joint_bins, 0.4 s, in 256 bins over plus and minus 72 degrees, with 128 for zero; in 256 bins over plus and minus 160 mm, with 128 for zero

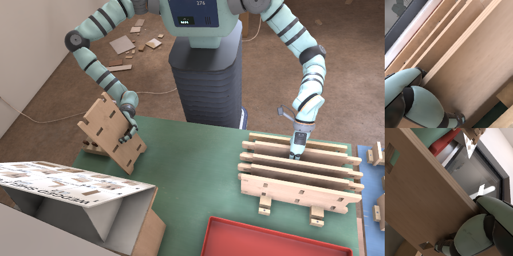R joints 76 56 -111 101 -35 -77 85, 590 -192 950, 97 -23 2, 22 96 17, 7, tips 11 26 104, 17 45 105, 4 46 105. L joints 20 48 -2 93 67 -80 31, 526 414 873, 0 0 -100, -100 4 0, 15, tips 13 -25 105, 18 -54 105, 4 -52 105. Torso joints 266. Base. Camera 992 297 1692, -53 -26 -81, -23 96 -15

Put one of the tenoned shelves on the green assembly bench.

128 128 128 128 128 128 128 0 128 128 128 128 128 128 128 128 128 128 127 127 126 127 130 126 27 128 129 127 128 133 128 128 127 128 128 128 128 128
